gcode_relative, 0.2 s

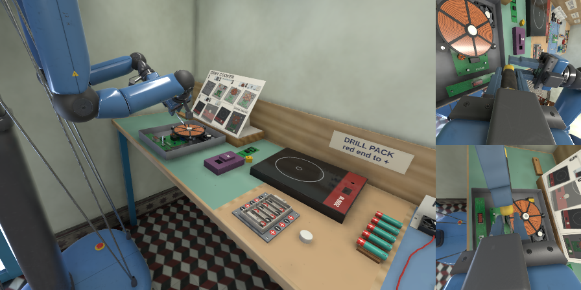R 448 -38 1028, 24 70 -67, 94 0 34, 24. L 438 7 1058, 24 -71 -67, -24 -71 66, 30. Base. Camera -3 -820 1295, 61 66 -43, 76 -65 7

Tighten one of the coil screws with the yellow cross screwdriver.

T1 G91 G1 X-4.1 Y-12.2 Z11.9
T2 G91 G1 X12.3 Y0.5 Z3.0 A2.1 B1.4 C3.5 S0.2
